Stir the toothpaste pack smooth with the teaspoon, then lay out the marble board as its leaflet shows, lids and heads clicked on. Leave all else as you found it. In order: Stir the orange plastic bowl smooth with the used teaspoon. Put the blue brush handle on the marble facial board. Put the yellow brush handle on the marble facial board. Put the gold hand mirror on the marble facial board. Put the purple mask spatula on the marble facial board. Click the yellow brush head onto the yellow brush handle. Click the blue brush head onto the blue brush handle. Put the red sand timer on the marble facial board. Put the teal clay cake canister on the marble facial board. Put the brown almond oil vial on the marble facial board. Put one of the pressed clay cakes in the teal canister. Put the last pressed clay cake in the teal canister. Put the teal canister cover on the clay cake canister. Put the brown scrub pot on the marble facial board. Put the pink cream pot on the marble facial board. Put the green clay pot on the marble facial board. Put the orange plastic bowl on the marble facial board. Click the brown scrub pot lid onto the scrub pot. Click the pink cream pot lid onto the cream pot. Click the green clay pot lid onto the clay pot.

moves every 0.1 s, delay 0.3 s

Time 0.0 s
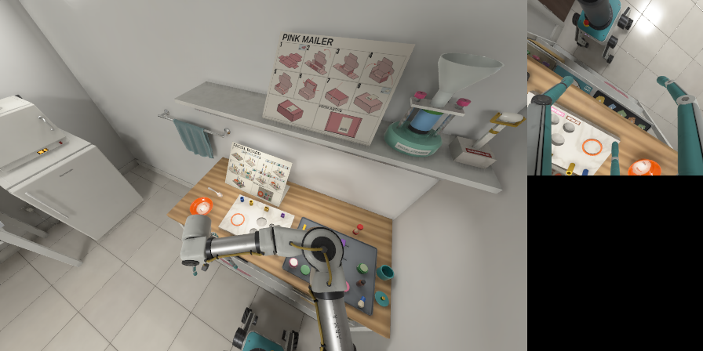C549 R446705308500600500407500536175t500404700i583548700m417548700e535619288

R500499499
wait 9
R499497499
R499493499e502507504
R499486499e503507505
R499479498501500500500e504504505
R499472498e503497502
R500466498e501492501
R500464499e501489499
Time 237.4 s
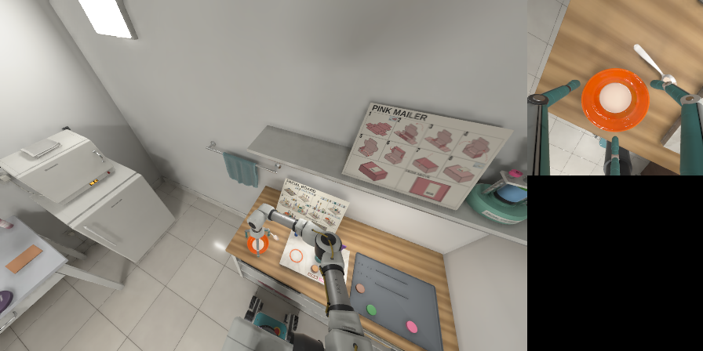C549 R489781354500600500590500456152t500418700i571541699m429541700e562684311

hold
Rt500502499i497498500m501499499
Rt500504499i495497500m503498499
Rt500504500i495497500m503498500
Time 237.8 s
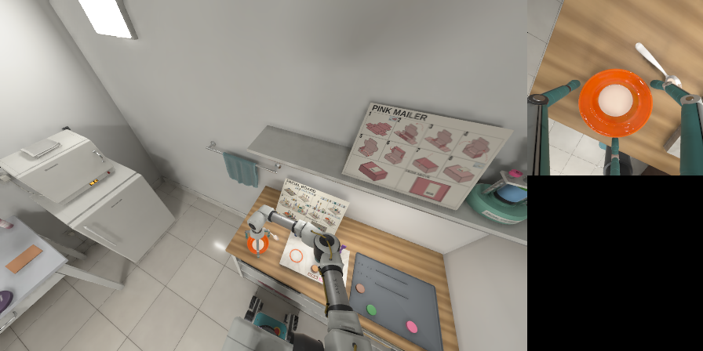C549 R489784355500600500590500456151t500418700i571541699m429541700e562685311

Rt500506500i495497500m505497500
Rt500506500i495497500m505497500
Rt500505500i495497500
Rt500506500i495497500m505497500
Rt500506500i495497500m505497500
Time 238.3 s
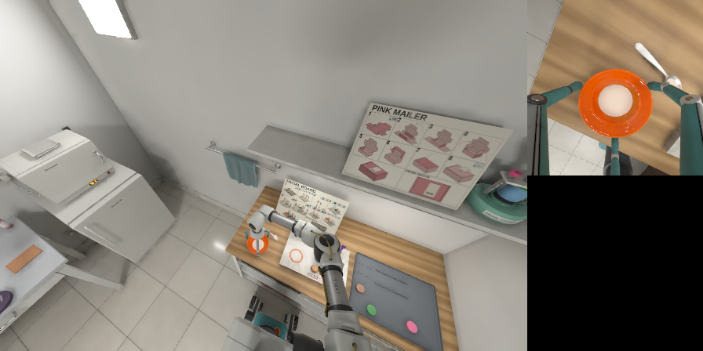C549 R489784355500600500590500456138t500424699i564537699m434538699e562685311

R499499499t500502501i497498501m503499501
Rt500506501i490494501m509495501
Rt500513501i482489501m517490501
Rt500516501i479487501m520488501
Ri479488501
hold
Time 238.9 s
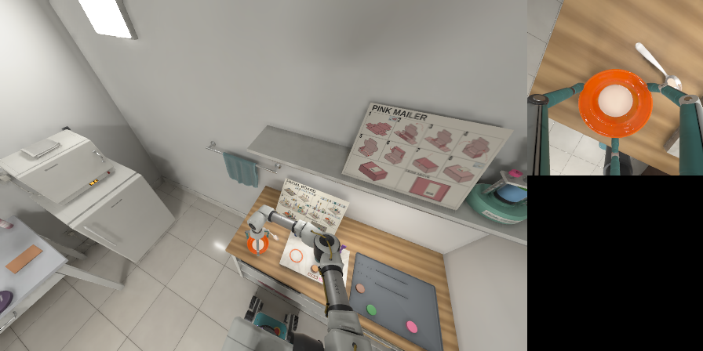C549 R489784354500600500590500456129t500429700i561535699m438536699e562685311

hold
R499492499
R501485499
R510474496
R522468492
R539472487
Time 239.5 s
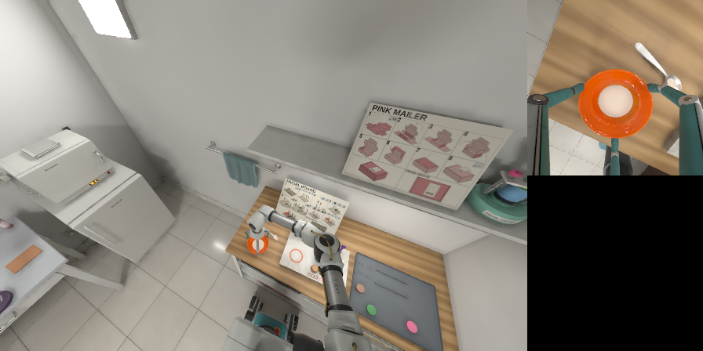C549 R489784354500600500590500456127t500430700i560535699m438535699e562685311

R553481482
R562491479500500500500
R566496478i480487501m520490502
R567498477
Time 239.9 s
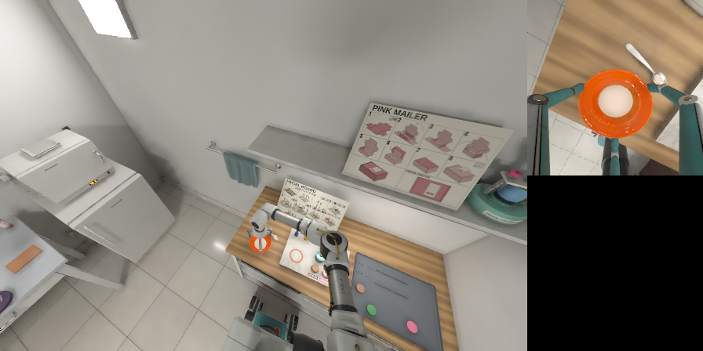C549 R494776353500600500590500456127t500430700i560535699m438535699e570680311

R567499477
R567499477e559489467
R566499478
R564499479500500500500
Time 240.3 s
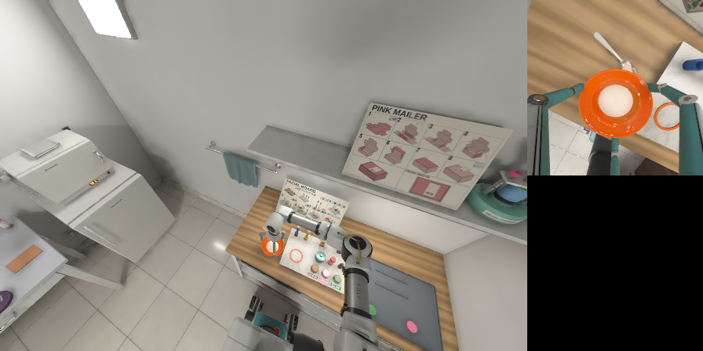C549 R514774347500600501590501456127t500430700i560535699m439536700e589677304

R559502480
R545506484
R529509489
hold
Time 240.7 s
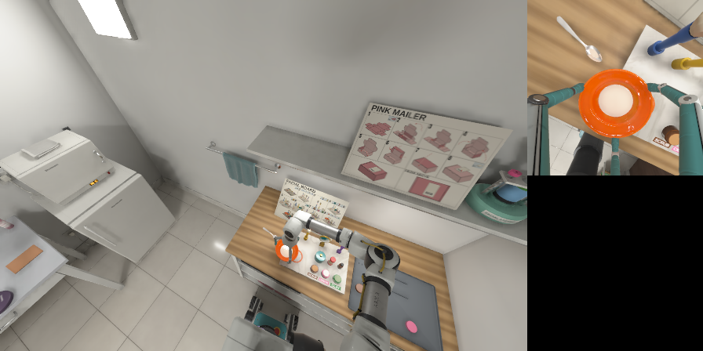C549 R535774340499600501590501456127t500430700i560535699m439536700e607674294

R504504498
hold
hold
hold
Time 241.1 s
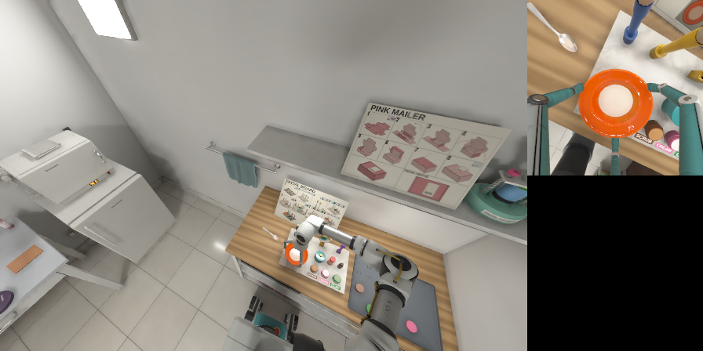C549 R546777336499600501590501456127t500430700i560534699m439536700e615674287

hold
R499501500499500500500
R499503500
R499504500
R499504500i480489501m519489501
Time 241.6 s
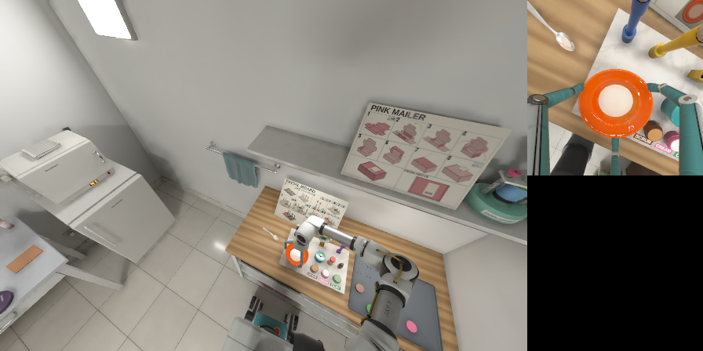C549 R547777336499600501590501456127t500430700i560534699m439536700e615674287

R499504500
R499504500
hold
hold
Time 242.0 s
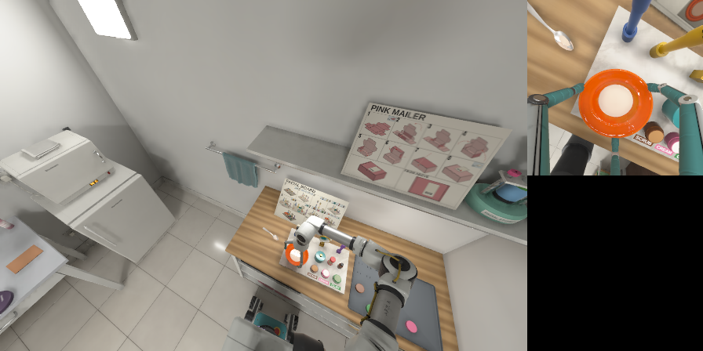C549 R547779336499600500590501456127t500430700i560535699m439536700e615675287

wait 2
Rt500507501i490494501m509494501
Rt500499500i500500501m500500501
Ri501500500m499501500
Rt500499500i501501500m499501500
Rt500498500i501501500m499501500
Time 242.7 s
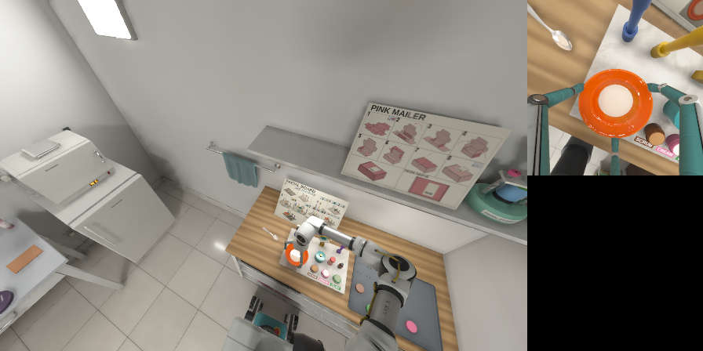C549 R547780337499600500590501456130t500429700i561536700m437536700e614676287

Rt500497500i502501500m498501500
Rt500492500i508504500m493504500
Rt500491500i509505500m493504500
hold
Ri502501500
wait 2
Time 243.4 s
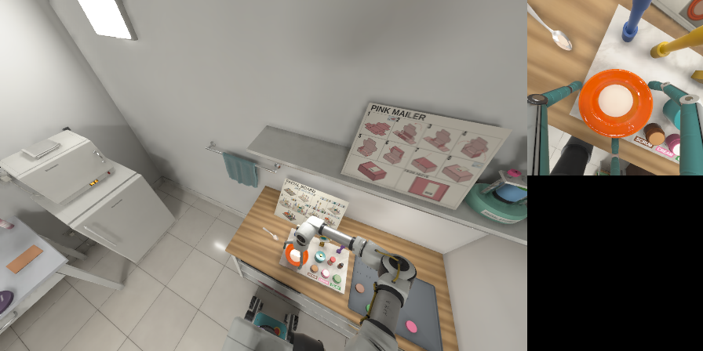C549 R547780337499600500590501456147t500420700i569540699m430540700e614676287

R499498499
hold
R499494499
R498487500
R503479495500503500500t500505500i495497500m504498500
R512473486500509500500t500511500i490494500m509495500
R526475474500514500500t500512500i490494500m509494500
